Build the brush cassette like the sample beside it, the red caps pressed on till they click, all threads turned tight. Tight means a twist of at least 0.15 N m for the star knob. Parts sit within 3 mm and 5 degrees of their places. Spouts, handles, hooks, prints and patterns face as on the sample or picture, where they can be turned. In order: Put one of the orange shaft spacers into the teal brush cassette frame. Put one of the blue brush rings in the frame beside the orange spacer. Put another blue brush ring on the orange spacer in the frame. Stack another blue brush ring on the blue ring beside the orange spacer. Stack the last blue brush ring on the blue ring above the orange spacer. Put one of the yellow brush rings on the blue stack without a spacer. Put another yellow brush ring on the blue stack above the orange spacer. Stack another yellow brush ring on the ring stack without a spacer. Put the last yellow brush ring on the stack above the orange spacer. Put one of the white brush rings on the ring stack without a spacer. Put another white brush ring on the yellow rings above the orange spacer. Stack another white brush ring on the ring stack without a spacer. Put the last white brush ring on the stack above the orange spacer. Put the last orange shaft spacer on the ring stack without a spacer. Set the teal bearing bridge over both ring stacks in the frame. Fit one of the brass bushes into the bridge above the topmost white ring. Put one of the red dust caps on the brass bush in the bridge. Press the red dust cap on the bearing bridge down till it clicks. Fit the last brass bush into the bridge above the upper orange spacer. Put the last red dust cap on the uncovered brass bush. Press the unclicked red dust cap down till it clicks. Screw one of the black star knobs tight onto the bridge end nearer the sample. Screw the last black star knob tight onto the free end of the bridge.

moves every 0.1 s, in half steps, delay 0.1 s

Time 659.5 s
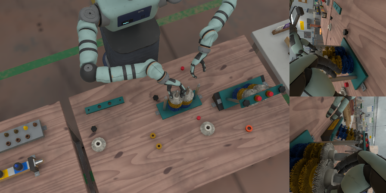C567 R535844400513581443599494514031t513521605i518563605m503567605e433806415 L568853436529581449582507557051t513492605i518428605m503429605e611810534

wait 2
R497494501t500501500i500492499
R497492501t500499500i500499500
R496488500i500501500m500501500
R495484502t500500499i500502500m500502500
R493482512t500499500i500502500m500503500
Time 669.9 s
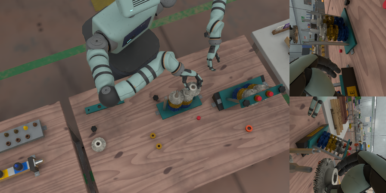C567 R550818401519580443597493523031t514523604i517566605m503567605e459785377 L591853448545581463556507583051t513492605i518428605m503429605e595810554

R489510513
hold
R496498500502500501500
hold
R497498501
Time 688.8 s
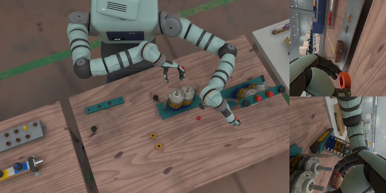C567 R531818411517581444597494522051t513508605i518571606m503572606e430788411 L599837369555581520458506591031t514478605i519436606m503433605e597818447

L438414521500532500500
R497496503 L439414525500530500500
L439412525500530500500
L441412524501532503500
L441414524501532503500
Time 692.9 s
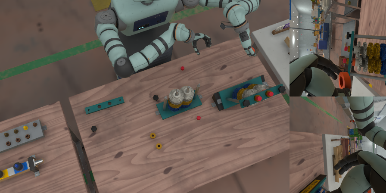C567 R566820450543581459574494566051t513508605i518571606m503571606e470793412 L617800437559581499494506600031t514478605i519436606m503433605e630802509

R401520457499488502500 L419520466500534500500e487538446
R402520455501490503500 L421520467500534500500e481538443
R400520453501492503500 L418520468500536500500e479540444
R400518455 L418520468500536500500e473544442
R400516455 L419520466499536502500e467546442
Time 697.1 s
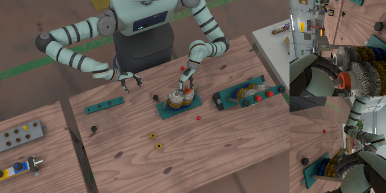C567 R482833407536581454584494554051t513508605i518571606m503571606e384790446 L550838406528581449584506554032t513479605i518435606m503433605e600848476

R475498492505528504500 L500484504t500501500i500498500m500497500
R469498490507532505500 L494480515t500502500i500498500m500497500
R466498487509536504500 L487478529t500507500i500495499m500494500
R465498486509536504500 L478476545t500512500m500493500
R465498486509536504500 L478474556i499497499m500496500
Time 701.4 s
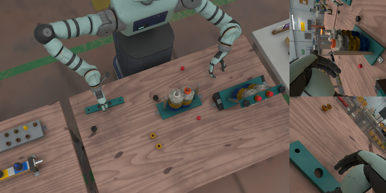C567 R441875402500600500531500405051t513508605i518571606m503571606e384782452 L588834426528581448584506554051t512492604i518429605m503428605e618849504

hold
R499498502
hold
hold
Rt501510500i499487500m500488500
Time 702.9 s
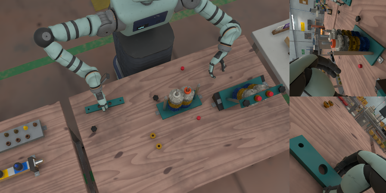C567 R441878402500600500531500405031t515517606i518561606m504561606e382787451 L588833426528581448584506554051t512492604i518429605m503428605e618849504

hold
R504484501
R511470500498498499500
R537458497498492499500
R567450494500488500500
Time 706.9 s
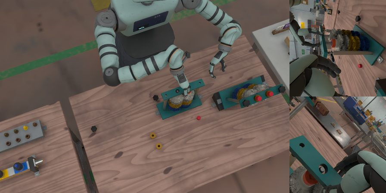C567 R542828402502600501540500408031t515518606i518562606m503561605e460802408 L588834426527581448584506554051t512492604i518429605m503428605e618849505

R499496504500498500500
R499498504
R497500503
R497500503
R497500503
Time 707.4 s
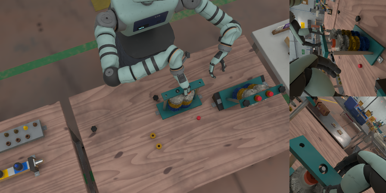C567 R542828402502600501541500409031t515518606i518562606m503561605e460803408 L588834426527581448584506554051t512492604i518429605m503428605e618849505

R497502501
R497504501
R497506501
R497506503
R497506503
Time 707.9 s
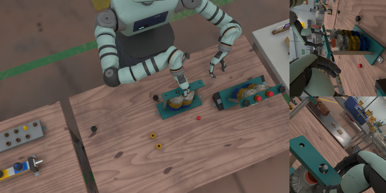C567 R542831402502600501541500409031t515518606i518562606m503561605e460804408 L588834426527581448584506554051t512492604i518429605m503428605e618849505

R497506501
R497504501
R497502501
R497502501
R497500503
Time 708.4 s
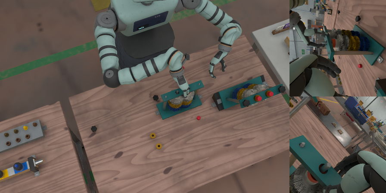C567 R542833402502600501541500409031t515518606i518562606m503561605e460806408 L588834426527581448584506554051t512492604i518429605m503428605e618849505

R497498503
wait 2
Rt498503499i500494499m500499500
R497492501t501500500i500499500m500499500
R497482501t500499500i500501500m500501500
R497472501i500502500m500501500
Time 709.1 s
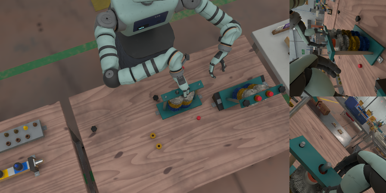C567 R542833402502600501541500409034t516515606i518563606m503562606e460806408 L588834426527581448584506554051t512492604i518429605m503428605e618849505

R493456497498496499500t500499500i500503500m500502500
R486444486500492500500t499495499i500505500m500505500e489486500
R470452461500488500500t498491499i500509500m500510500e475504497
R456470438500484500500t498492499e457524494
R448496424500480500500i500503499m500504499e451544494
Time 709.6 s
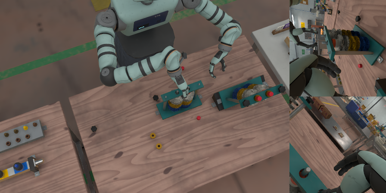C567 R538822396502600501548500412048t514510605i518570606m503570606e457802408 L588834426527581448584506554051t512492604i518429605m503428605e618849505

R447520421498478499500t499498499
R452542425497478501500t499500500m500499500
R457556434497478501500
R460566444497478501500
R458572447499478502500
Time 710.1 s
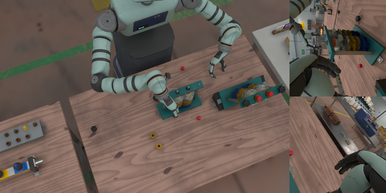C567 R525832375501600501565500424052t513507605i518571605m503571605e444816407 L588834426527581448584506554051t512492604i518429605m503428605e618849505

R456576453500478500500
R456578459498478499500
R454580465497476501500
R453580471497476501500
R456576476497478501500
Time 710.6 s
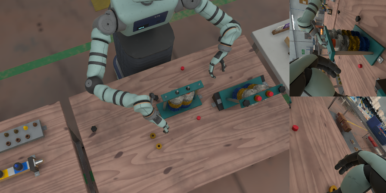C567 R513855363501600501580500440052t513507605i518572605m503571605e434831411 L588834426528581448584506554051t512492604i518429605m503428605e618849505

R463566479498480499500
R475548486500486500500
R487530495499492502500
R494512500
R497500501
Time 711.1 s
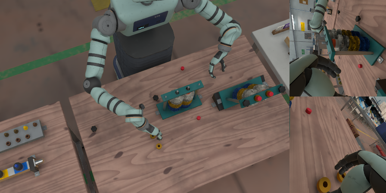C567 R506869358500600500587500451052t513507605i518572605m503571605e430839415 L588834426528581448584506554051t512492604i518429605m503428605e618849505

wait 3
Rt500496500i499505501m500491498
Rt500490500i497512500m501475484
Rt500485499i496515499m502470469
Rt500486498i496511498m502477466
Rm501490477
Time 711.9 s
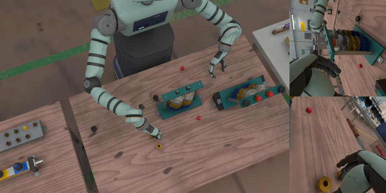C567 R506869358500600500587500451055t513498605i515584605m504546589e430839415 L588834426528581448584506554051t512492604i518429605m503428605e618849505

hold
Rm500499495
Rm500500496
Rt500504501i500499500
Rt500512501i500493500
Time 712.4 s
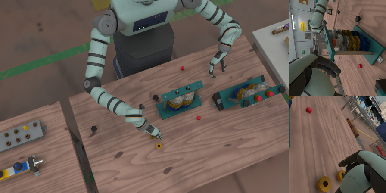C567 R506869358500600500587500451059t513489603i513586605m505536564e430839415 L588834426528581448584506554051t512492604i518429605m503428605e618849505

Rt500516501i500488500
Rt500514500
Rt500511500i500490500
Ri500495500
Rt500503500i500499500
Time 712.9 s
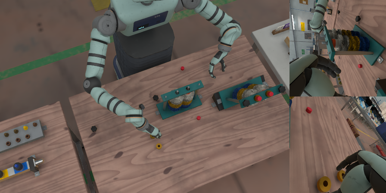C567 R506869358500600500587500451034t513507604i513572605m505537563e430839415 L588834426528581448584506554051t512492604i518429605m503428605e618849505

Rt501512499i501489499m500500498
Rt500499500i500499500m500500499
Rt500498500i499500500m500500501
Ri499503500m500500501
hold
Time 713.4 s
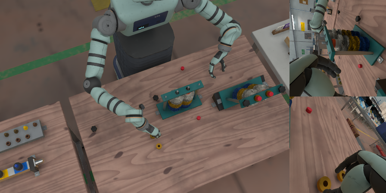C567 R506869358500600500587500451026t513512604i513567605m505536562e430839415 L588834426528581448584506554051t512492604i518429605m503428605e618849505

hold
R499506502
R499520502500498500500
R499528502
R499528504
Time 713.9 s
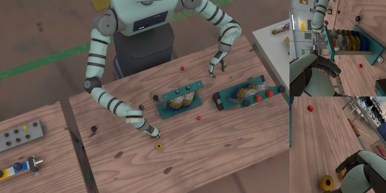C567 R506873358500600500588500452028t513511604i513567605m505537562e430841415 L588834426528581448584506554051t512492604i518429605m503428605e618849505

R499518504
hold
R499498502
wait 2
Lt500501500i499498500m500502500
Lt500506501i498493501m501513495
Lt500512500i497487500m501528481
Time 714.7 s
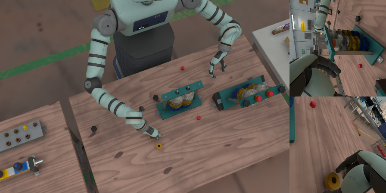C567 R506876358500600500588500452028t513511604i513567605m505537562e431843416 L588834426528581448584506554051t512492604i518429605m503429605e618849505

Lt500515499i496486498m502530466
Lt500512498i497490497m502520465
Lm501507478
hold
Li500499500m500500497
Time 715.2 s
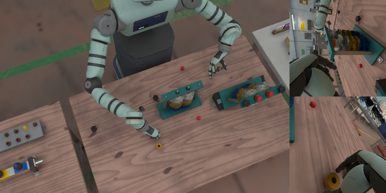C567 R506876358500600500588500452028t513511604i513567605m505537562e431843416 L588834426528581448584506554059t512509603i513412604m505463566e618849505

hold
hold
Rt500504500i500496500 Lt501491501i500511502
Rt500510500i500491500 Lt501486502i500516502
Rt500512500i500488500 Lt500484501i500516501
Rt500502500i500497500 Lt500487500i500512500
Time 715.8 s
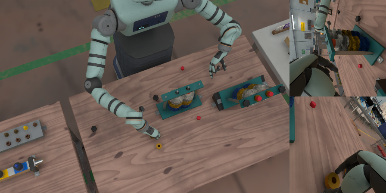C567 R506876358500600500588500452020t513517604i513561605m505536562e431843416 L588834426528581448584506554044t513500605i513423605m505463563e618849505

Rt500506499i501494499m500500498 Lt500489500i500511500
Rt501509498i502491498m500500497 Lt500498500i500502500
Rt501510498i501491498 Lt500494500i500506500m500500498
Rt501511498i501490498m500500497 Lt500499500i500503500m500500499
Lt500497500
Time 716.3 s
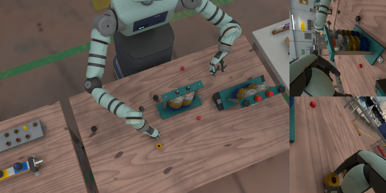C567 R506876358500600500588500452014t513520604i513558605m505537560e431843416 L588834426528581448584506554026t513488605i513435605m505463562e618849505

Rm500500497 Li500502500m500500501
Ri501489497 Lt500494499i500507499m500500499
Lt500498500i499500500m500500501
R499492502m500500498 L498500499t500499500i500498500
R499482502 L497506490504502501500m500500501
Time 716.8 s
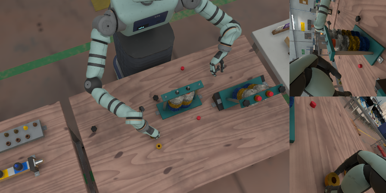C567 R506876358500600500588500452014t513520604i513558605m505537556e431843416 L588834426528581448584506554020t513484604i513439605m505463562e618849505

R504466506 L497518475509506504500i500499500
R515444517m500501498 L497536454517512507500
R527426525 L494550438522514511500
R533416532 L492558426525512512500e463504434
R537412536 L486562421526510510500e456500425
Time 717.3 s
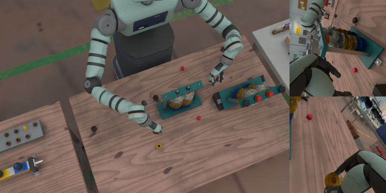C567 R510863362500600500588500452015t513520604i513558605m505538553e431838414 L586844414518589459588505548021t513484604i513437605m505463563e615850497

R540412539 L473560421526506510500e451492423
R540412539 L463556423528502511500e444486423
R540412539 L451554427528498511500
R540414541e539458487 L445552431526496510500
R543414545 L446550436524492509500
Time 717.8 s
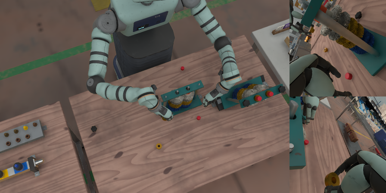C567 R521840372500600500588500452015t513520604i513557605m505538553e437825409 L577861393506599485589502546021t513484604i513437605m505463563e602847477

R542420551501500498500 L450542446521490508500
R541436565 L464530467515490506500
R536452578 L479518483507494503500
R530470583 L491506495
R524484576500500500500
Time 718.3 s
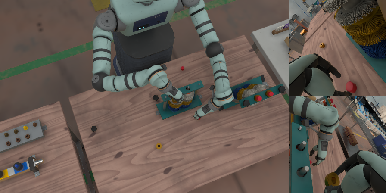C567 R532823389500600500588500452015t513520604i513557605m505538553e446813407 L567871383500600500586500551021t513484604i513437605m505463563e588840464

R515494555
R507498531 L499496502500498500500
R503500514
hold
hold
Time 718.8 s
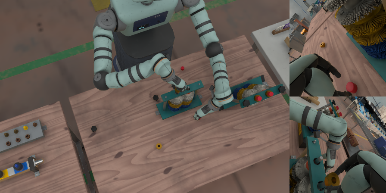C567 R536823399500600500587500452015t513520604i513557605m505538553e448810407 L567871382500600500586500552021t513484604i513437605m505463563e588840463

R497502501 L500510504
R497508501 L500524504
R499514502 L499528504
R499520502 L499524504
R499522502 L499514504
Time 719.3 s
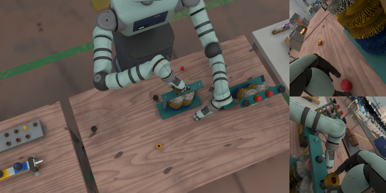C567 R535826399500600500588500452015t513520604i513557605m505538553e448812407 L567876382500600500586500552021t513484604i513437605m505463563e587842464

R499522504 L499502504
R499516504e504524501
R499512502
hold
hold
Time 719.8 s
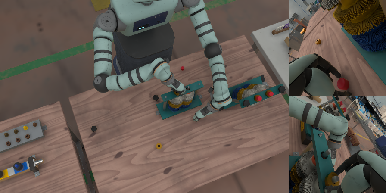C567 R535831399500600500588500452015t513520604i513557605m505538553e447817407 L567878383500600500586500552021t513484604i513437605m505463563e587843464

hold
Rt501508498i501493498 Lt500497500i500503500
Rt500503500i500497500 Lt500492500i500508500
Rt500499500i500501500 Lt500488500i501512500
Rt500498500i500501500 Lt500498500i500502500
Rt500498500i500502500 Lt500494498i500506498m500500499
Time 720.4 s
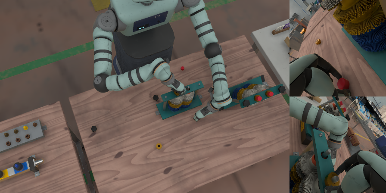C567 R535831399500600500588500452016t513519605i512559605m505538553e447817407 L567878383500600500586500552011t513477605i513444606m505463563e587843464

Rt500498500i500502500 Lt501491497i501510497m500500497
Rt500494500i500506500m500500501 Lt501489497i502511497
Rt500492500i500509500m500499505 Lm500500497
Rt500494500i500509500m500499506 Lm500500497
Ri500505500m500499506
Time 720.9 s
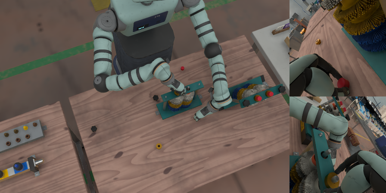C567 R535831399500600500588500452025t513514605i513565605m505537555e447817407 L567878383500600500586500552007t513475604i514447605m505463560e587843464

Ri500501500m500500504 Lm500500497
Ri500498500m500500503
L499494504
R499486502t500501500 L499484504i500509497m500500498
R499472502 L501470503
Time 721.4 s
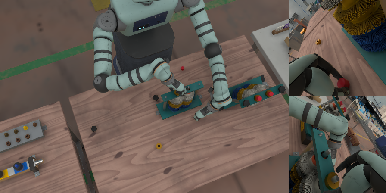C567 R535831399500600500588500452029t513510605i513568605m505536562e447817407 L567878383500600500586500552007t513475604i514447605m505463556e587843464

R498460499 L511446500500496500500
R494460489500498500500 L519422496500490500500m500499498
R485478462500496500500 L520406497498488499500
R476500435500494500500 L516400498498486499500
R469516419500490500500 L499398502500486500500
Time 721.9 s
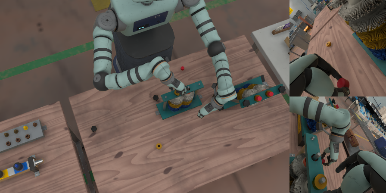C567 R534824395500600500588500453028t513511605i513567605m505536562e447812407 L571862382500600500582500557008t513475604i513447605m505462553e590837463

R467526414498490499500 L484398509502484501500
R466536416498490499500 L466404517500484500500
R467546420498490499500 L450412523500484500500
R469554426498488499500 L437422529499484502500
R469560430499488502500 L431432533499484502500
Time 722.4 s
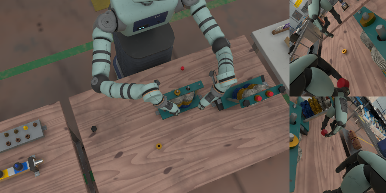C567 R525833371501600500592500462028t513511605i513567605m505536562e444820408 L564836384501600500573500569008t513475604i513447605m505462553e593826461

R472566435499488502500 L422448540499484502500
R472572440498486499500 L417464547502484501500
R472574444498486499500 L421478549502484501500e488498493
R473576449497486501500 L429488545501484503500
R478574457497486501500 L446498533501488503500
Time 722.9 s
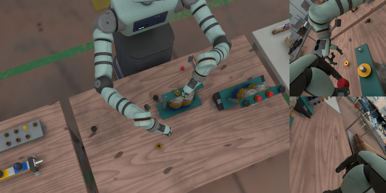C567 R517852353500600501597500474028t513511605i513567605m505536562e448827409 L543823395501600499561500579008t513475604i513447605m505462553e593822460

R484568468498488499500 L469502520500494500500
R492550482498492499500 L487500512
R496530494497494501500 L498498506501500503500
R497512501
hold
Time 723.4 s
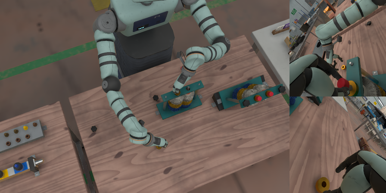C567 R513869344501600500599499484028t513511605i513567605m505536562e456828410 L535824399500600500556500583008t513475604i513447605m505462553e592822459

R500496506
hold
hold
L501506503
L501514503
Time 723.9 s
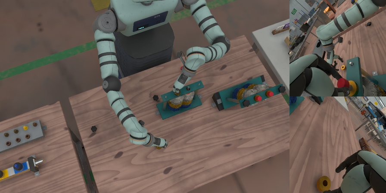C567 R513869344500600500599500485028t513511605i513567605m505536562e456828410 L535824399500600500556500583008t513475604i513447605m505462553e592822459

L501516503
L501514503
L499508504
L499500504
hold
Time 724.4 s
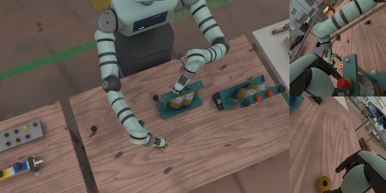C567 R513869344500600500599500485028t513511605i513567605m505536562e456828410 L535828399500600500556500583008t513475604i513447605m505462553e592825460

hold
L499496502t500495499i501504499
L499494502t500499500i500500501
Lt500501500i500499500
L501494503498498499500t500501500i500499500
L501486503t500502500i500498500
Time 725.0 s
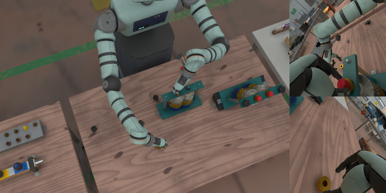C567 R513869344500600500599500485028t513511605i513567605m505536562e456828410 L535828399500600500556500583010t512477604i513446605m505462553e592825460

L500478504t500503500i500497500
L508476514t500506500i500494500m500501504
L515480521i500494500m500502506
L518490524m500502506
L517496524m500500505
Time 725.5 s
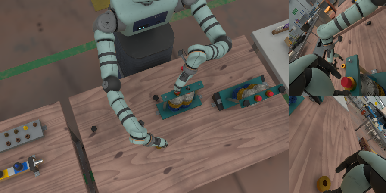C567 R513869344500600500599500485028t513511605i513567605m505536562e456828410 L538823402500600499555501583018t512482604i513439605m505464557e594822461

L509498514i500499500m500499504
hold
hold
hold
L501500503
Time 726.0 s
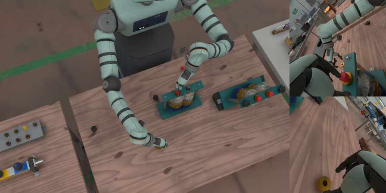C567 R513869344500600500599500485028t513511605i513567605m505536562e456828410 L539824404500600499555501583020t512483604i513438605m505463562e597822463

L501504503e493514497
L501510503
L499512502
L499518502
L501524503
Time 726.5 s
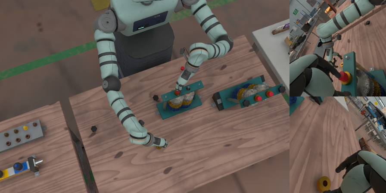C567 R513869344500600500599500485028t513511605i513567605m505536562e456829410 L539825404499600498555502583020t512483604i512438605m505463562e597825463

L502524501
hold
Li501500501
L502522501506502496500
Li501499502
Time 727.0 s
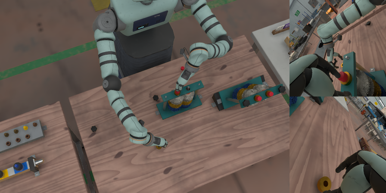C567 R513869345500600500599500485028t513511605i513567605m505536562e456828410 L539825404498600497555503583020t512483604i512438604m505463562e597826463

hold
R500500500
R500510500
R499522502 Li502500501
R499528502
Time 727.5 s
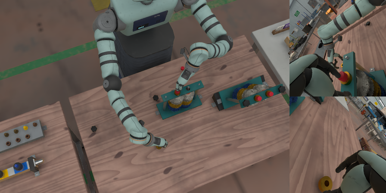C567 R513871345500600500599500485028t513511605i513567605m505536562e457829410 L539825404499600497556503583020t512483604i512437605m505463562e597826463

R501526503
R501516503
hold
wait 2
Rt500505500i500494500
Rt500511500i500489500
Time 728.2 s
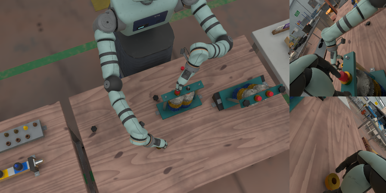C567 R513876345500600500599500485028t513511605i513567605m505536562e458831411 L539825404499600497556503583020t512483604i513437605m505463562e597826463

Rt500512500i500488500
Rt500503499i500496499
Rt500506498i501493498m500500498
Rt501510497i502490497m500500497
R499492502 L500516500
